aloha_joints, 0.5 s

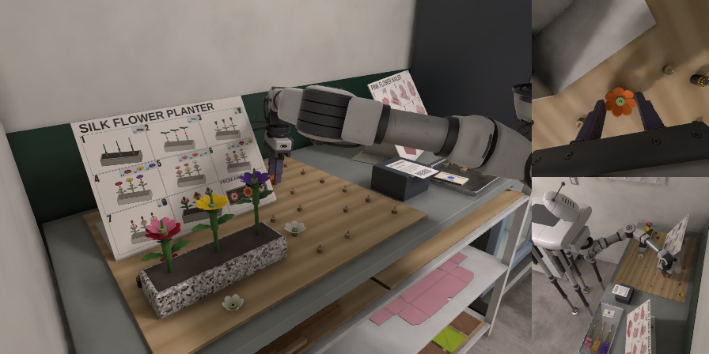R joints -49 101 100 82 83 84 78, 831 112 39, 3 10 -99, 94 -33 0, 46. Torso joints 615. Base. Camera 73 671 443, 75 -52 -40, -58 -81 -4
[-0.854, 1.770, 1.739, 1.423, 1.448, 1.458, 1.362, 0.42, 0.615, 0.000, 0.000, 0.000]

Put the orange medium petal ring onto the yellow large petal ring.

[-0.898, 1.853, 1.668, 1.444, 1.379, 1.533, 1.383, 0.41, 0.615, 0.000, 0.000, 0.000]
